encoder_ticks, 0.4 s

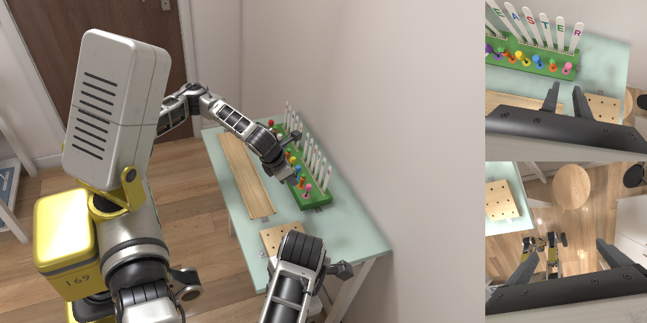R joints -12 114 35 128 122 -92 48, 298 -286 261, 0 0 -100, 0 -100 0, 110. L joints 85 34 -84 107 58 -84 69, 515 96 146, 51 -2 -86, -7 -100 -2, 27. Torso joints 350. Base. Camera 114 -502 947, 26 64 -72, 93 -37 1
1916,3349,2445,3499,3438,1006,2594,110,3017,2430,1095,3268,2712,1089,2836,27,350,0,0,2048

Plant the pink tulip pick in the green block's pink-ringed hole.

1917,3350,2447,3497,3440,1004,2594,110,3058,2466,1119,3374,2774,1029,2888,27,349,0,0,2048
